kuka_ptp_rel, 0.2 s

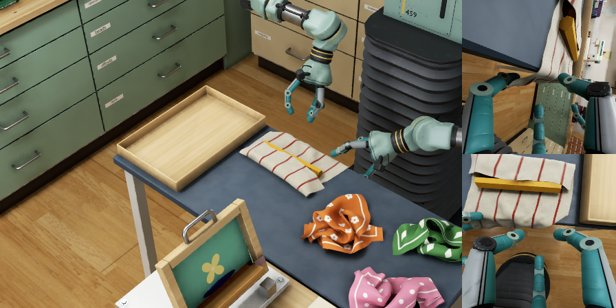R joints 85 36 -92 129 -158 106 -5, 484 -120 58, 47 4 -88, -36 -90 -23, 54, tips 0 -35 147, 31 18 147, -30 18 147. L joints 56 45 -83 114 -146 29 40, 502 28 -15, 43 -75 -50, 59 -18 79, 70, tips 0 43 147, 37 -21 146, -37 -22 147. Torso joints 302. Base. Camera 1747 852 1324, -53 -53 -66, -68 73 -5

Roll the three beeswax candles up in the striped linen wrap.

R: GRIP(54.2)
L: PTP_REL {A1 -0.07, A2 -0.07, A3 0.01, A4 -0.11, A5 0.00, A6 -0.05, A7 -0.04}
L: GRIP(70.5)
